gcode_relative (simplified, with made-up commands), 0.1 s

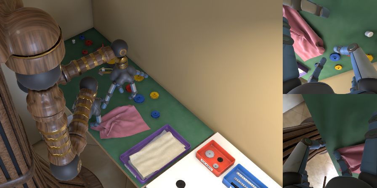R 272 101 801, -8 10 -99, 63 -77 -13, 42, tips 0 -32 179, 146 0 158, 3 30 178, -146 0 157. L 503 156 852, 6 -12 -99, -36 92 -14, 44, tips 0 32 179, 146 0 158, 0 -32 179, -146 0 157. Base. Camera 21 -1018 2297, 29 59 -75, 91 -41 3

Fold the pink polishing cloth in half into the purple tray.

T1 G91 G1 X-0.6 Y-0.1 Z0.1 A0.0 B0.0 C0.0 S45.6
T2 G91 G1 X0.0 Y0.0 Z0.0 A0.0 B0.0 C0.0 S44.0
